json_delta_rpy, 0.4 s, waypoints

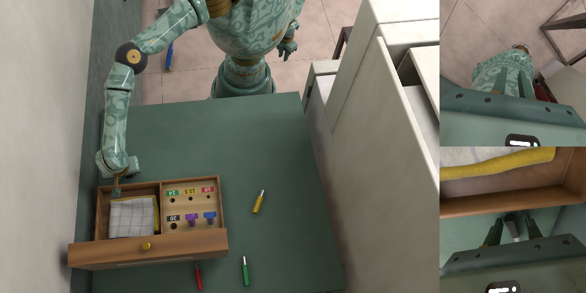R 107 -743 878, -20 15 -97, -58 -81 -1, 44. L 38 255 566, 0 0 -100, 99 -16 -1, 24. Base. Camera 751 -957 2086, -35 36 -87, 74 67 -2

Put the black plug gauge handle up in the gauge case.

{"right": {"position": {"x": 0.7, "y": 0.4, "z": -0.6}, "rotation": {"roll": -0.5, "pitch": 0.1, "yaw": 0.5}, "grip": 0.07}, "left": {"position": {"x": 0.2, "y": 0.4, "z": 0.1}, "rotation": {"roll": 0.0, "pitch": -0.1, "yaw": 0.0}}, "base": {"forward": 0.0, "left": 0.2, "turn_left": 0.0}}
